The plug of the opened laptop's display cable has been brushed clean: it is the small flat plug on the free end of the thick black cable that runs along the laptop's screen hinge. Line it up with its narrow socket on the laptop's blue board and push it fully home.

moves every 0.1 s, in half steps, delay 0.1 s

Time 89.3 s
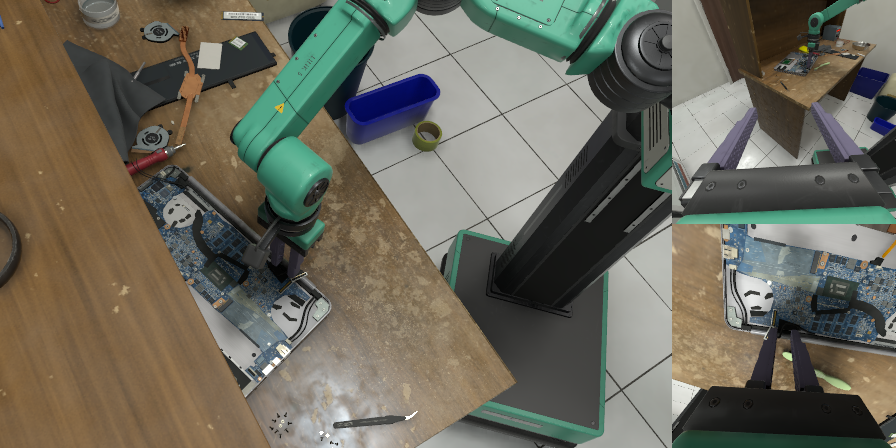C560 R503711352497600499421498562019e541617405 L643656270409534525525494597080e725661319

R504492501513540511500
R506492500516552514500
R506494500517558516500
R504492501515558519500
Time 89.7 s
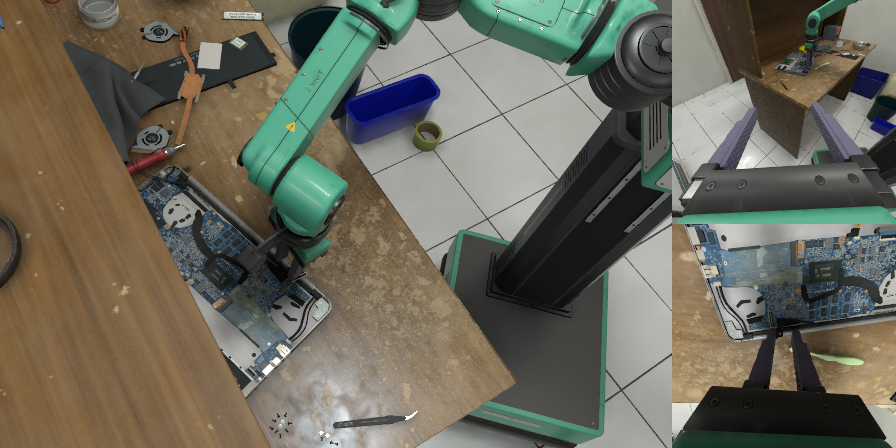C560 R504710352489599512449484585022e540617402 L643656270409534525525494597080e725661319

R506492500514556523500
R506494500513556526503
R507496502511556528500
R507496502509556529500
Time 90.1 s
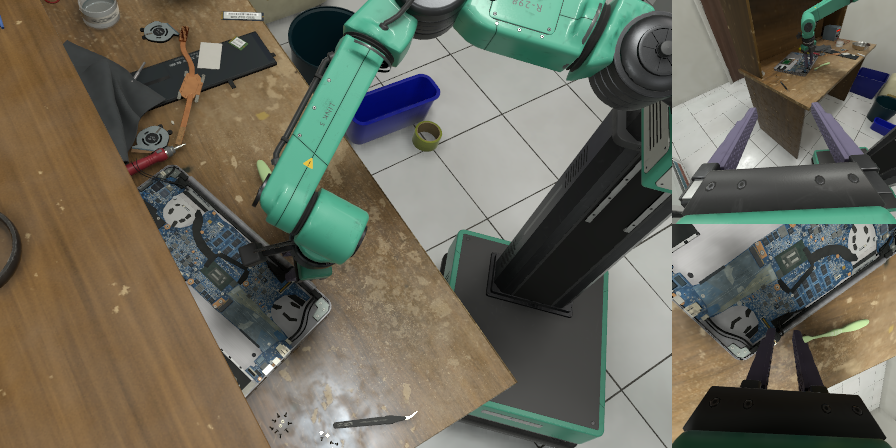C560 R505709352482595526487471595025e538619398 L643656270409534525525494597080e725661319

R504496501508554531500
R504496501508552533503
R506496500507552535500
R506498500506550538500
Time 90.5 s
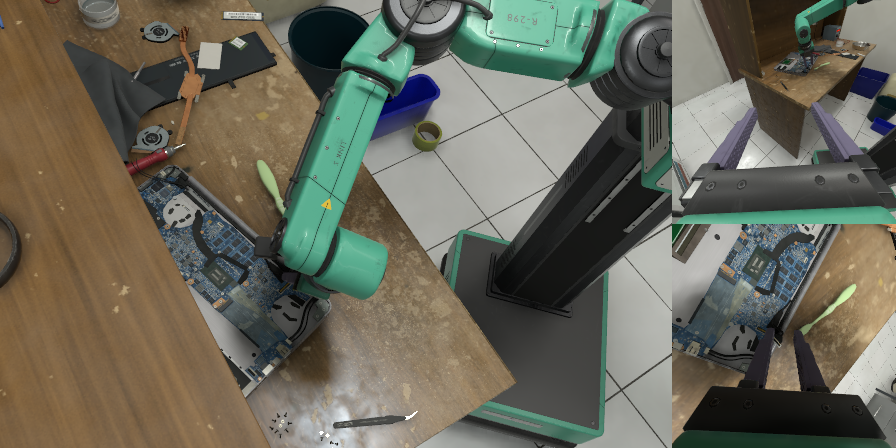C560 R506709352473586543537469587028e536623389 L643656270409534525525494597080e725661319

R506500500506548540500
R506500500505546542503
R506500500503546543500
R507500502501542543500
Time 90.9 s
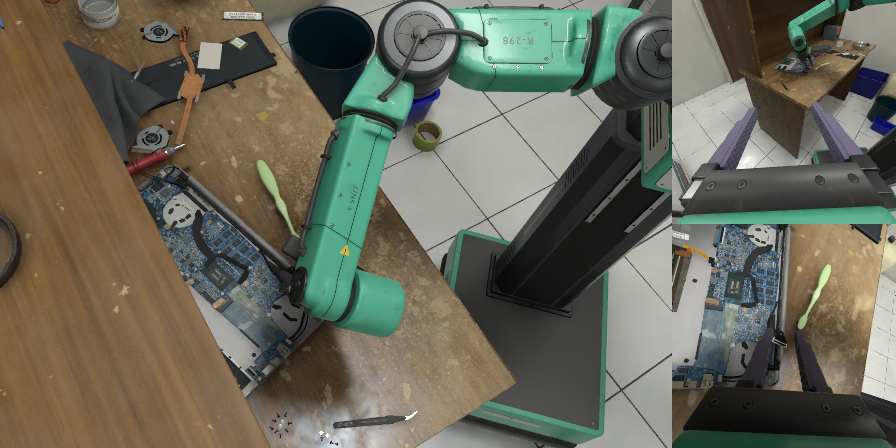C560 R507709352466575557573483566031e536628380 L643656270409534525525494597080e725661319

R505500503501532537500e503516462
R502500501501522527500
R502498500500512515500
hold
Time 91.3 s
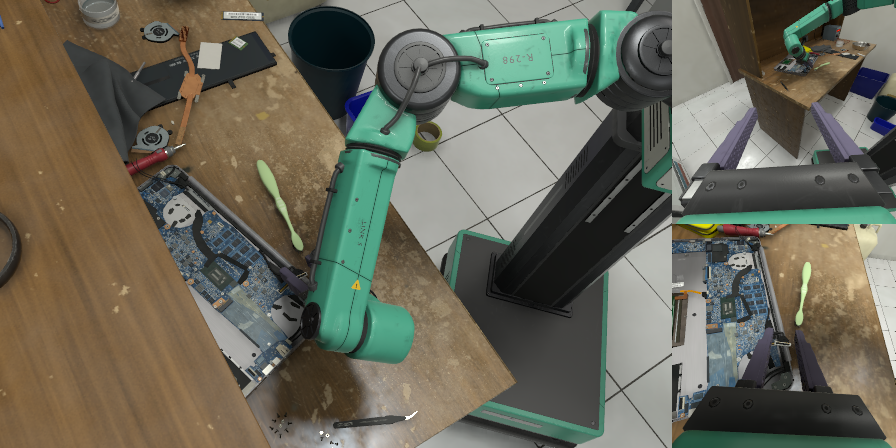C560 R507709352462567564586500551031e536631375 L643656270409534525525494597080e725661319

hold
R502498501500500500500
hold
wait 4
R501506504501502506495
